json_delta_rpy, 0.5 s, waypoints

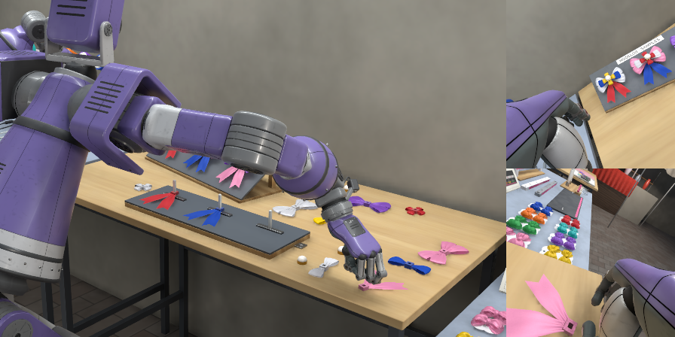R 317 -596 29, 9 -3 -100, -29 -96 0, 13, tips 17 27 106, 17 67 108, 6 44 74, -10 40 66. L 388 381 249, 0 0 -100, -100 0 0, 96, tips 15 12 123, 21 -106 124, 4 -106 125, -13 -107 122. Base. Camera -835 -1191 690, 75 58 -32, 62 -79 3

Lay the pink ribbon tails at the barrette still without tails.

{"right": {"position": {"x": 16.5, "y": 6.7, "z": -20.3}, "rotation": {"roll": 0.0, "pitch": 0.0, "yaw": 0.1}, "grip": 0.13, "thumb": {"thumb_x": 0.0, "thumb_y": 0.2, "thumb_z": 0.0}, "index": {"index_x": 0.0, "index_y": 0.2, "index_z": -0.2}, "middle": {"middle_x": 0.0, "middle_y": 0.1, "middle_z": 0.2}, "ring": {"ring_x": 0.0, "ring_y": 0.8, "ring_z": -0.6}}, "left": {"position": {"x": -0.1, "y": 0.0, "z": 0.0}}}
